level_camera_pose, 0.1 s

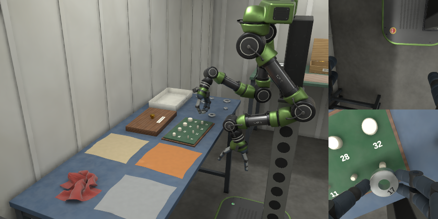R 230 723 1756, 2 100 3, 71 -3 71, 33, tips 0 -26 144, 12 25 146, -12 25 146. L 361 886 1410, -15 98 14, 86 20 -46, 126, tips 0 75 145, 12 -74 147, -12 -74 147. Base. Camera 1690, 0 38 93, 100 1 0
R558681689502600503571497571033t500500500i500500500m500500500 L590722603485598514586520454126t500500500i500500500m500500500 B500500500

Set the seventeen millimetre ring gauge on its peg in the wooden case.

R557682689502600503571497571018t500511497i500492498m500491498 L590722602
